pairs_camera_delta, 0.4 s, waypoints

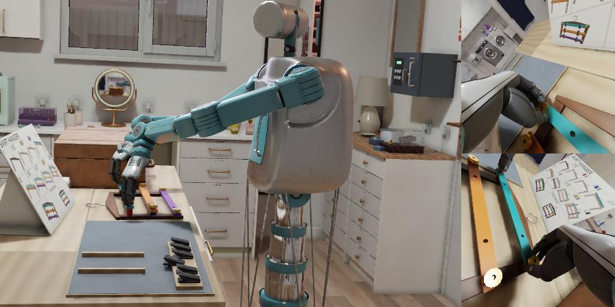R -393 96 2305, -5 99 16, -62 9 -78, 17, tips 15 30 124, 23 62 125, 6 63 125. L -316 146 2000, -5 99 15, 12 -14 98, 16, tips 15 -30 124, 25 -62 126, 6 -62 125. Base. Camera 530, 5 -99 -15

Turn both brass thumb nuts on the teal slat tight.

R: position x=-1 y=-1 z=+0 rotation rx=-1.3 ry=+25.2 rz=+3.9 grip=-15 thumb thumb_x=+1 thumb_y=+13 thumb_z=-3 index index_x=-1 index_y=-6 index_z=-2 middle middle_x=+0 middle_y=-5 middle_z=-2 | L: position x=-2 y=+0 z=+0 rotation rx=-1.3 ry=+24.1 rz=+3.8 grip=-15 thumb thumb_x=+1 thumb_y=-12 thumb_z=-3 index index_x=-2 index_y=+9 index_z=-2 middle middle_x=+0 middle_y=+6 middle_z=-2 | base forward=+0 left=+0 turn_left=+0.0
